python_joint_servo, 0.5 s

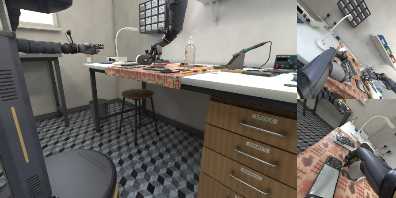R joints 60 38 -77 65 118 -54 -75, 587 -150 817, 2 18 -98, 16 97 18, 23, tips 15 28 124, 24 66 125, 6 66 125, -10 41 63, -22 40 57. L joints -17 27 7 103 121 -36 -3, 470 231 905, 29 -96 0, -96 -29 0, 35, tips 15 -22 124, 24 -72 125, 6 -72 125, -10 -40 66, -22 -39 59. Torso joints 703. Base. Camera -222 -693 856, 77 56 -29, 59 -81 0
right.servo_j([1.055, 0.657, -1.341, 1.143, 2.068, -0.944, -1.301])
right.gripper.move(0.023)
right.move_thumb(0.015, 0.028, 0.124)
right.move_index(0.024, 0.066, 0.125)
right.move_middle(0.006, 0.066, 0.125)
right.move_ring(-0.010, 0.041, 0.063)
right.move_little(-0.022, 0.040, 0.057)
left.servo_j([-0.292, 0.474, 0.116, 1.803, 2.107, -0.624, -0.061])
left.gripper.move(0.035)
left.move_thumb(0.015, -0.022, 0.124)
left.move_index(0.024, -0.072, 0.125)
left.move_middle(0.006, -0.072, 0.125)
left.move_ring(-0.010, -0.040, 0.066)
left.move_little(-0.022, -0.039, 0.059)
torso.move(0.703)
base.move(0.000, 0.000, 0.000)

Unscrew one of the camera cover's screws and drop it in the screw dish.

right.servo_j([1.152, 0.789, -1.631, 1.449, 1.747, -0.429, -0.550])
right.move_thumb(0.014, 0.028, 0.124)
right.move_ring(-0.010, 0.040, 0.066)
right.move_little(-0.021, 0.039, 0.059)
left.servo_j([-0.286, 0.474, 0.113, 1.795, 2.106, -0.624, -0.061])
left.move_thumb(0.016, -0.022, 0.124)
left.move_index(0.024, -0.071, 0.125)
left.move_little(-0.021, -0.039, 0.059)
